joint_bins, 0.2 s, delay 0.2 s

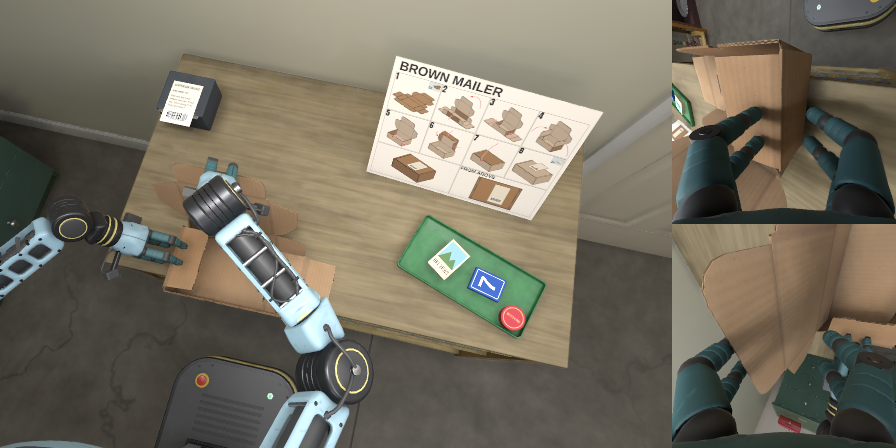R joints 58 21 -53 91 54 -83 -128, 574 -22 1055, 35 34 -87, -93 6 -35, 81, tips 19 -48 131, 19 49 131, -19 48 131, -19 -49 131. L joints 29 36 -43 94 72 -74 -56, 463 96 893, 1 -55 -84, -1 84 -55, 45, tips 19 31 131, 19 -30 131, -19 -31 131, -19 31 131. Torso joints 783. Base. Camera 342 -309 1840, 27 6 -96, 21 -98 0

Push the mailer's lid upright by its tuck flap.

121 136 127 154 126 122 143 182 128 128 128 128 128 128 128 128 128 128 128 128 128 128 128 128 128 128 128 99 128 128 128 128 127 128 128 127 128 128 128 128 128 128 128 128
